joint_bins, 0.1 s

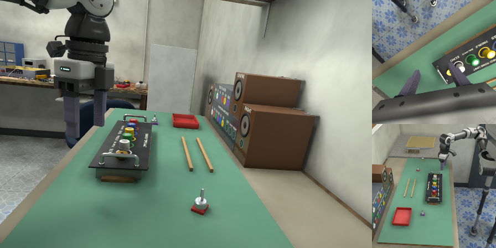R joints 101 110 -70 130 -62 92 -118, 526 -164 127, -1 0 -100, 47 88 0, 70. Torso joints 571. Base. Camera 579 -616 272, 29 92 -27, 95 -27 12

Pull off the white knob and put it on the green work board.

113 126 122 123 122 128 166 81 128 128 128 128
